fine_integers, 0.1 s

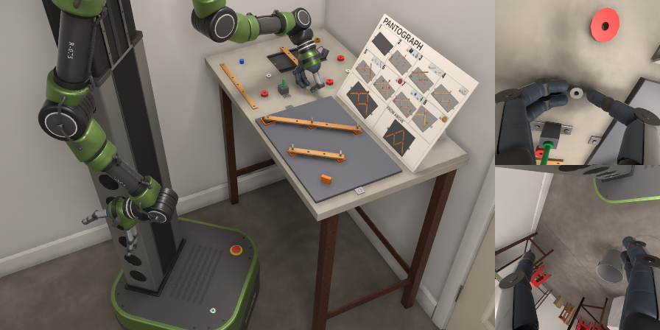R -82 -238 718, -52 -11 -85, 85 -6 -52, 126, tips 0 -75 146, 12 74 147, -12 74 147. L 339 467 800, 3 -2 -100, 77 -64 4, 24, tips 0 21 129, 12 -20 131, -12 -20 131. Base. Camera 608 -1019 1869, -23 69 -69, 96 29 -4
-8186,-23772,71797,-19805,-19262,6765,12610,0,-7485,14559,1152,7364,14674,-1151,7364,14674,33895,46701,80005,28141,13212,312,2418,0,2104,12938,1152,-2036,13062,-1152,-2014,13055,0,0,0

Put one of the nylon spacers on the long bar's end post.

-8175,-23775,71791,-19801,-19262,6757,12610,0,-7483,14560,1151,7360,14675,-1151,7360,14675,33901,46714,79767,28147,13226,302,2533,0,2203,12936,1151,-2019,13097,-1151,-2096,13081,1,10,0
